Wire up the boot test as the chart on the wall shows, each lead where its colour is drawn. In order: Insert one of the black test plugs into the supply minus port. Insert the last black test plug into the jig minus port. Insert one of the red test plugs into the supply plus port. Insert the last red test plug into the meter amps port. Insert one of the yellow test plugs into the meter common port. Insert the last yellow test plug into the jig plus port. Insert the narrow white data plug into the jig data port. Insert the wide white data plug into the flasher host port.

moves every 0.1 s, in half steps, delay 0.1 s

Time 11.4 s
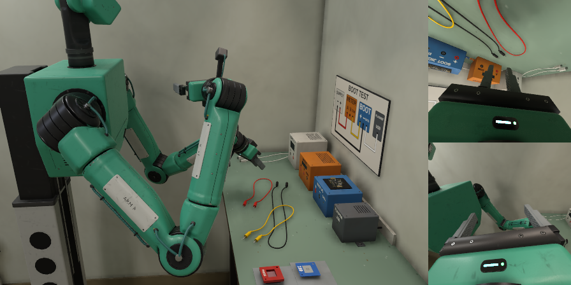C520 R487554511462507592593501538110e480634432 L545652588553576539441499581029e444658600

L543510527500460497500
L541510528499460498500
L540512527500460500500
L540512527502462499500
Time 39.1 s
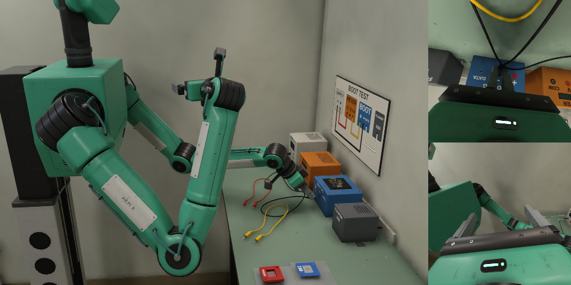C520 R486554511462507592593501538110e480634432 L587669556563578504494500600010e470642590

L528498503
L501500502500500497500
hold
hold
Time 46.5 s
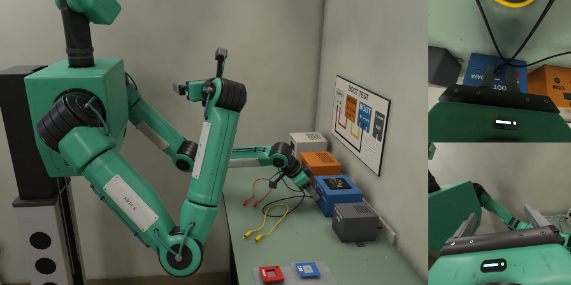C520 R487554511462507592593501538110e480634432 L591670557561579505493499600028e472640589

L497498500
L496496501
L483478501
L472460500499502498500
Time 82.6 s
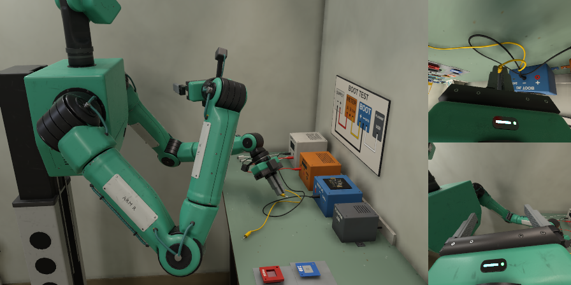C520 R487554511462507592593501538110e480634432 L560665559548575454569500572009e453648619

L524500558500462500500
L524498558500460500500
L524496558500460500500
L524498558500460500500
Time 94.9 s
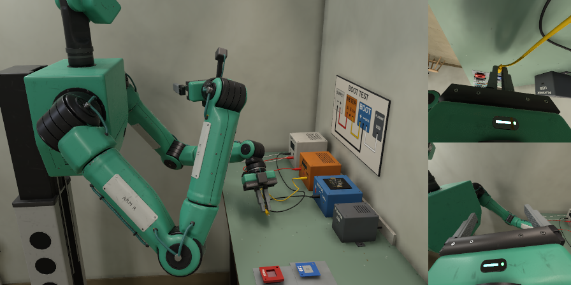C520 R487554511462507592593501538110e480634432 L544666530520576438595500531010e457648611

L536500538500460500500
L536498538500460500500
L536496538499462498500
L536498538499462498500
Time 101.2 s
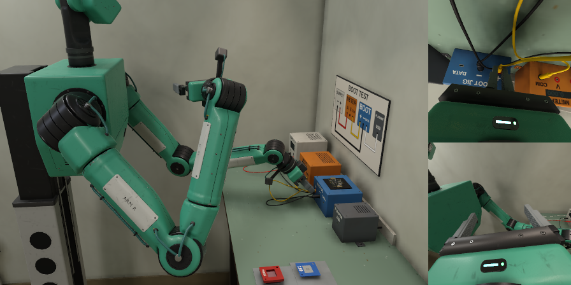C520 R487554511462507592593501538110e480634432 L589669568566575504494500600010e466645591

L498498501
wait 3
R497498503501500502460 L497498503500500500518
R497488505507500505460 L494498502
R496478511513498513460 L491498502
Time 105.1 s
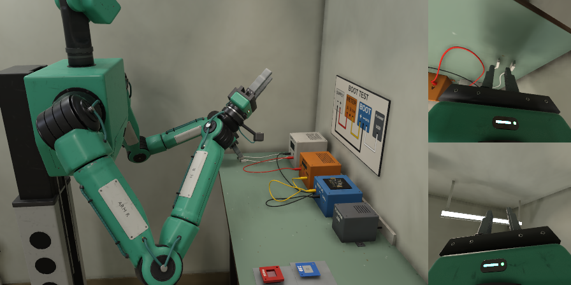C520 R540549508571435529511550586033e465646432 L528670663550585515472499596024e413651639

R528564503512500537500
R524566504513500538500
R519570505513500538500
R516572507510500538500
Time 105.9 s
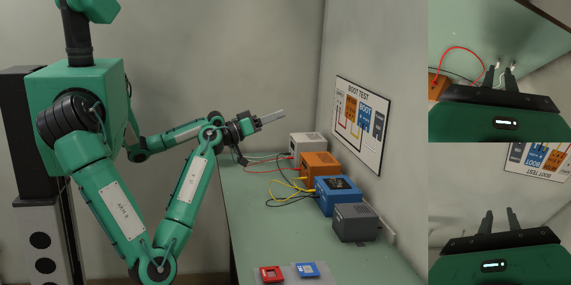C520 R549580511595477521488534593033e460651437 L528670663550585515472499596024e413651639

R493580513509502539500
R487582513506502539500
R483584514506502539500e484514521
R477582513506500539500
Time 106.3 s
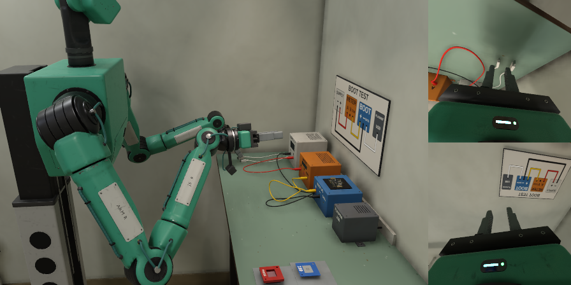C520 R547597514598504520480525595033e455654442 L528670663550585515472499596024e413651639

R472582513506500539500
R466580515504502540500
R461578516503502539500
R459576516503502539500e479512525
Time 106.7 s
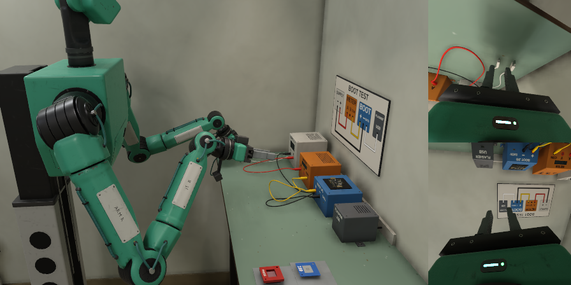C520 R541614518593531519475515596033e450658448 L528670663550585515472499596024e413651639

R452576514502502540500
R446574513502500540500
R439572514500500541500
R438566512499502540500
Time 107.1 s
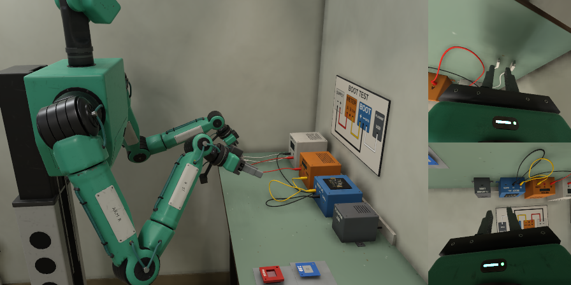C520 R531631521581555519473506596033e445660453 L528670663550585515472499596024e413651639

R439558511498502535500
R449546508498500530500
R460532504499500521500
R473520502499500514500
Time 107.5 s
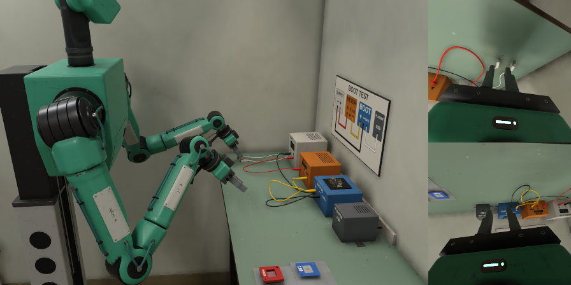C520 R520642523566573518473501596033e440662458 L528670663550585515472499596024e413651639

R484510500499500508500
hold
hold
R499498498
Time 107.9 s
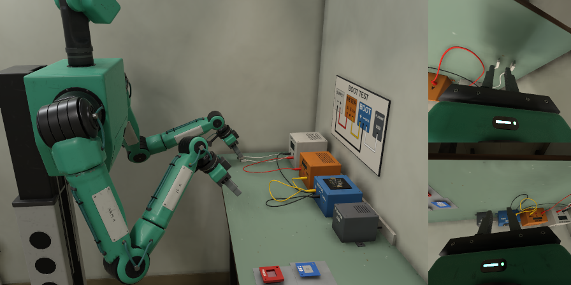C520 R517644524562577517473500596033e439663459 L528670663550585515472499596024e413651639

hold
hold
R497498497 L499496496
L498496494
R496498495
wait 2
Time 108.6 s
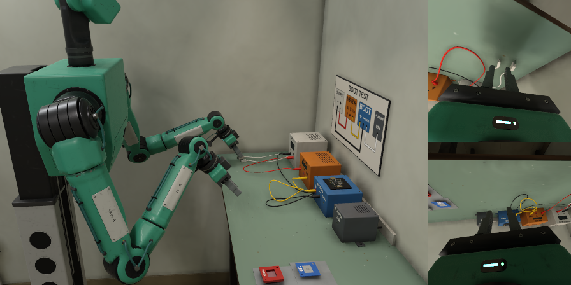C520 R517644523562577517473500596033e439663459 L528670663550585515472499596024e413651639

L499498498
hold
R499498498
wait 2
L506514498499500498500
L512530498499500496500
L509534498
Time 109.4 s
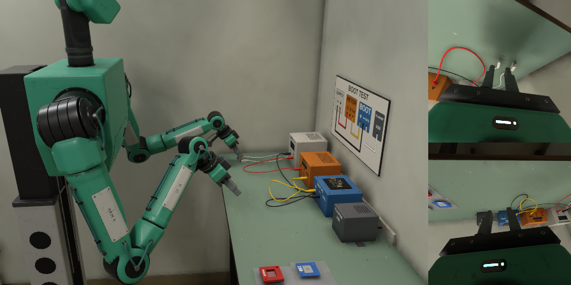C520 R517644523562577517473500596033e439663459 L529672663550585515472500596024e414652638

L502528499
L499516498
L499508498
hold
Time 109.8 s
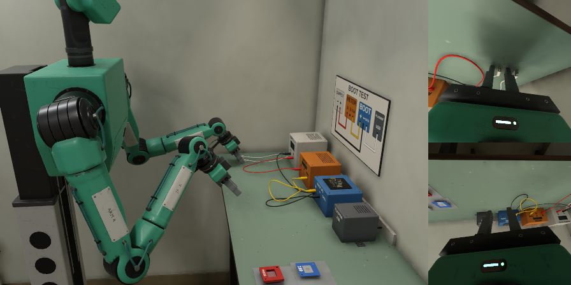C520 R517644523562577518473500596033e439663459 L530677663552584515472500596024e413652637

hold
L499502498498500501476
hold
hold
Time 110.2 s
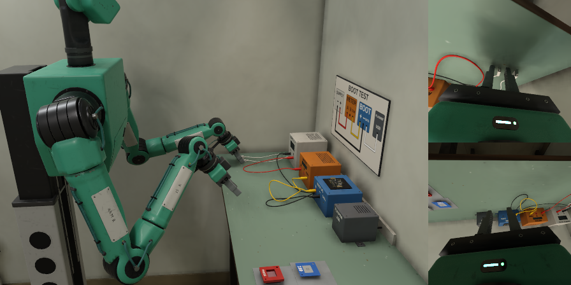C520 R517644523562577518473500596033e439663459 L530677663551585515472500596007e413652637

hold
L501502494500500500500
hold
hold
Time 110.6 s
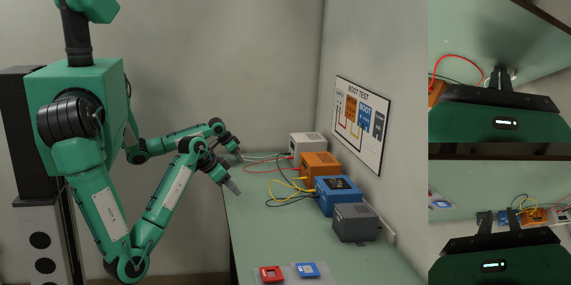C520 R517644523562577518473500596033e439663459 L530677663551584515472500596006e413652637

hold
R499498496504494502497 L499478493
R499498493508486506500 L500454487500502500500
R498496488514478511500 L500438472505514493500
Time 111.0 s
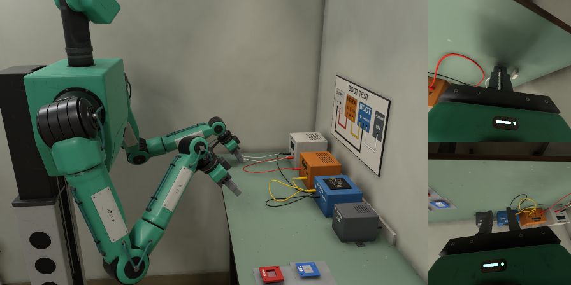C520 R517644523559577522468497595030e439663457 L530673662551585515472500596006e414652638

R500494487517472515500 L496442451510526487500
R499494486518470516500 L493454438513532484500
R499494486517470515500 L494466430513534484500
R499496486519470513500 L496478426511534486500
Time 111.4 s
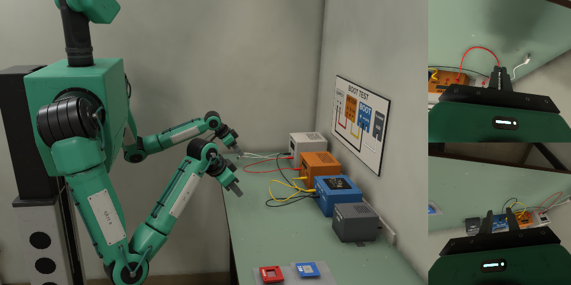C520 R517643521544579543450481585030e440662452 L530664650562578509493494600006e408651640

R499494486520470515500 L495484424511534486500
R497494484518470516500 L494486423511534486500e473504496
R497494484518470516500 L492486421513534484500
R497494484520470515500 L492488421513534484500
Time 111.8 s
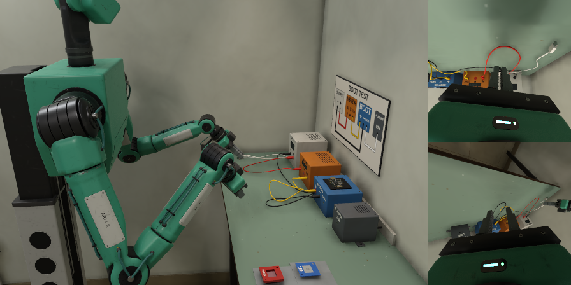C520 R517642518524576561436465569030e443660448 L529661634571571499516484597006e402652639

R497496487520470515500 L494486423513534484500
R495502491517470515500 L492486424511534486500
R496506495517470515500e523486474 L491486422511534486500
R494508502516474513500e525484464 L492488421511534486500
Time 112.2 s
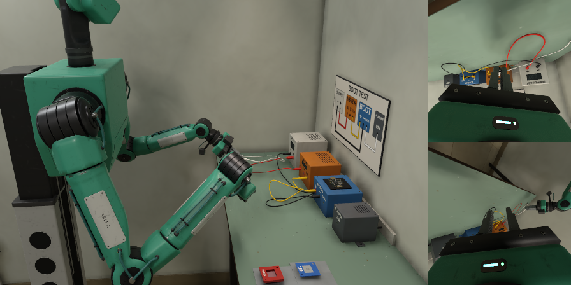C520 R517643516501568573428450548030e447658444 L528659618576564487538473589006e399650642

R492508506513478510500e518488478 L492488421513532484500
R493510513509486505500 L491486422513532484500
R494510518505494503500 L490486421511534486500
R494508512 L490488421511536486500e511492514
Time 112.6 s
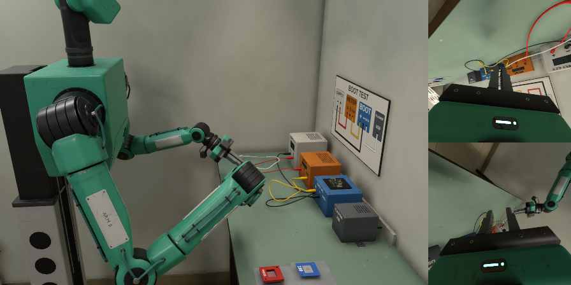C520 R516645519489563577426443536030e449657442 L526657602578557474554461575006e399648644

L490488421511534486500e516492513
L490488421513534484500e520492515
L490486421513534484500
L488488422511534486500
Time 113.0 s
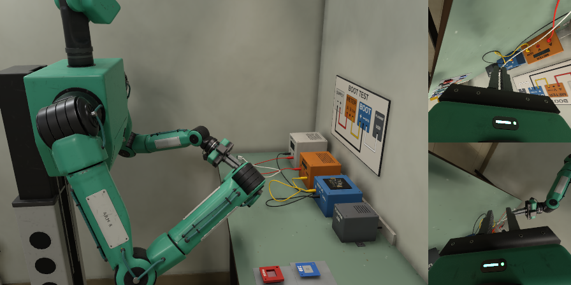C520 R516645519489563577427443536030e448658442 L525655586575552460565448556006e402647647

L488488422511534486500
L488488422511534486500
L488488422511534486500e541494506
L488488422513534484500
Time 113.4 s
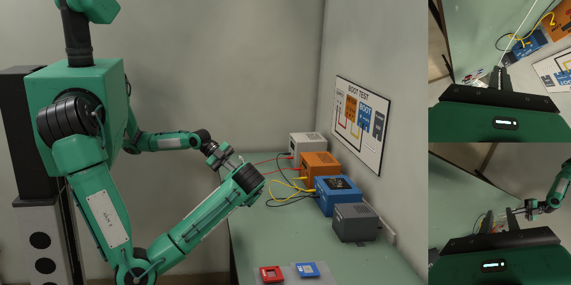C520 R516645519489563577427443536030e448657442 L523653570569549446570438534006e410645649

L487488420513534484500
L486488423513534484500
L486490423511534486500
L486490423511534486500e556494490
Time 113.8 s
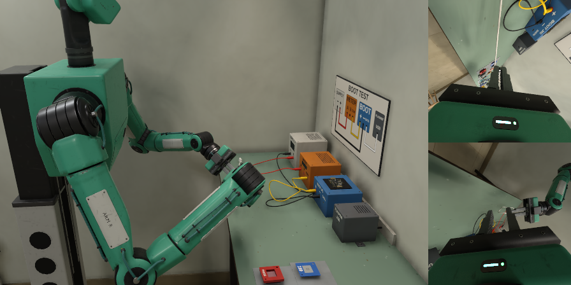C520 R516645519489563577427443536030e448657442 L521651553560547435568428510006e420643649

L486490423511534486500e557496484
L485490422513534484500
L485490425513534484500
L487490433511530488500
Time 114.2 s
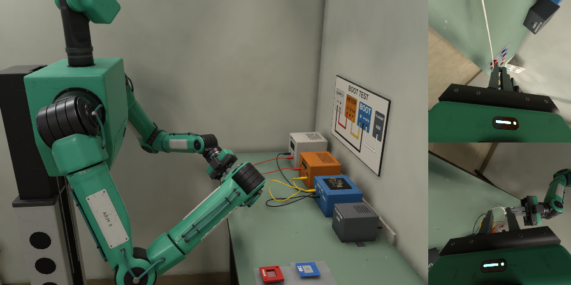C520 R516645519489563577427443536030e448657442 L518650537547547426560421488006e433642645

L489492445510524490500
L490494459506518492500
L491496474503512495500
L494496487503506497500
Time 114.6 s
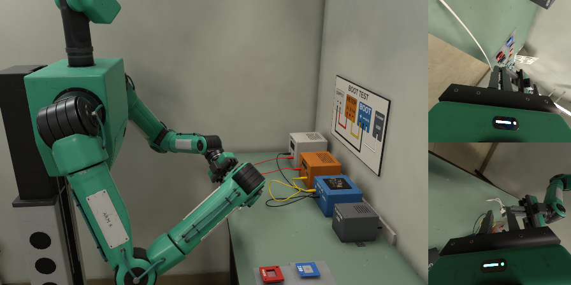C520 R516645519489563577427443536030e448657442 L517649528539549422553419476006e441641642

L496498495502502499500
hold
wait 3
L498500501
hold
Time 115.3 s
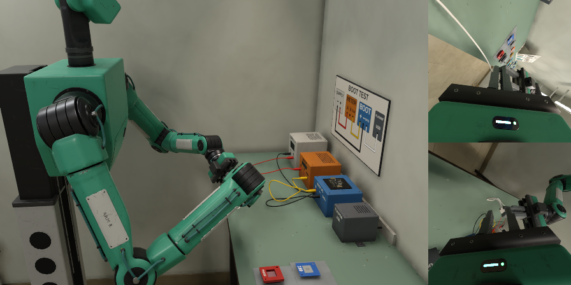C520 R516645519489563577427443536030e448657442 L517649528539549422552419475006e441641642

hold
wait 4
R494502512502496499500
R491506523502494496500
R490512529
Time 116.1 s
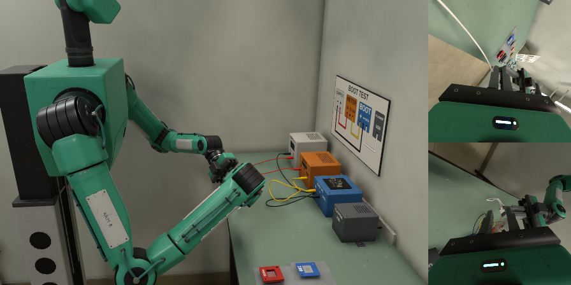C520 R515646521488562577426443534030e448658443 L517649528539549422552419475006e441641642

R492514525
R495512517
R496506508 L499498498
R497502503
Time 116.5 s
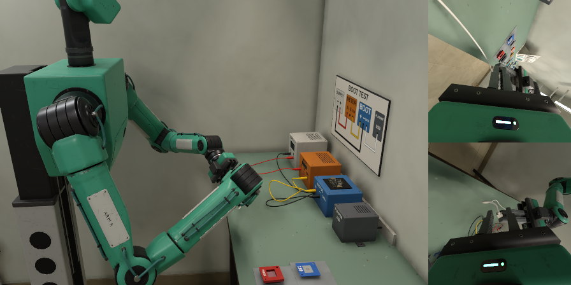C520 R514649525488562577425444534030e447658445 L517649528539549422552419475006e441641642

hold
R497500500500500500470
hold
R500500500500500500500
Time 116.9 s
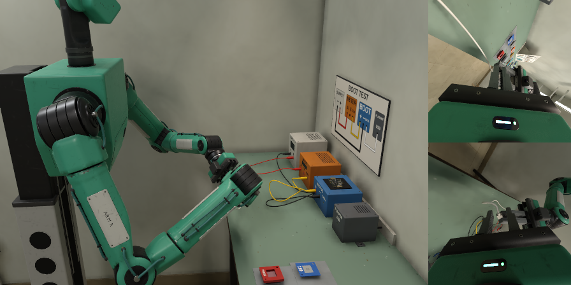C520 R514649525488562578425443533019e447658445 L517649528539549422552419474006e441641642

hold
hold
hold
hold
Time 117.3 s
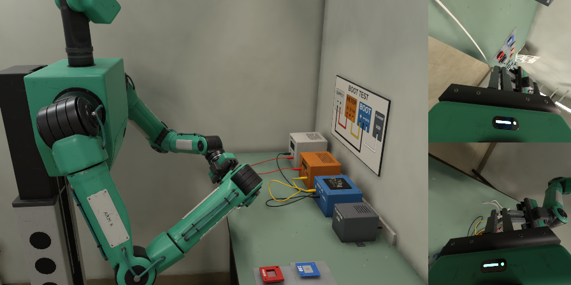C520 R514648525487561578425443533012e447658445 L517649528540549423552418475006e441641642

hold
L497498500500500500500
hold
hold
R499500498
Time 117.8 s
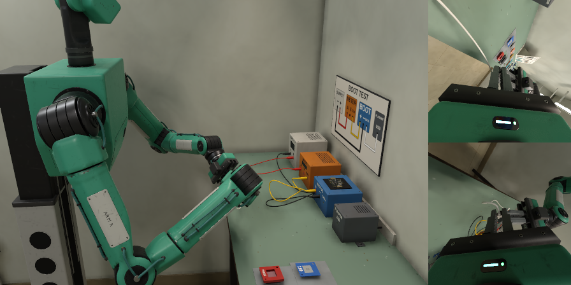C520 R514649525488562578425443533012e447658445 L517649529541550423552418475006e441642642

L497498500500500500500
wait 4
R499500498 L497496500500502500518
L495494497498504501500
hold
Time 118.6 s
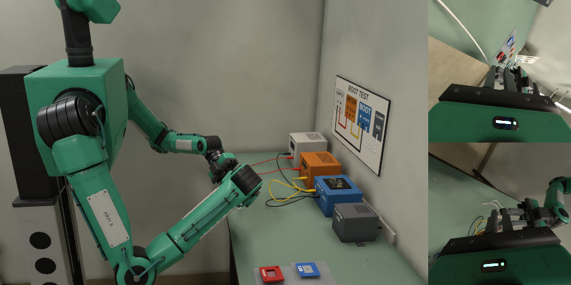C520 R514649525488562578425443534011e447658445 L517649528539549422552418475024e441641642

L496498498
hold
hold
L493492511
L486480530
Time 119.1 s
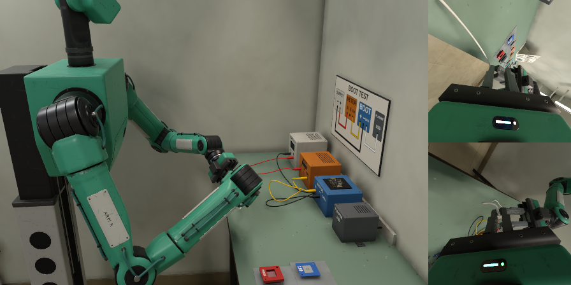C520 R514649525488562578425443533011e447658445 L516648529539549422552419475024e441641643

L481474546497494503500
L485478551494484508500
R505502503499504498500 L491484546489474512500
R522506508495510497500 L496488539489468514500
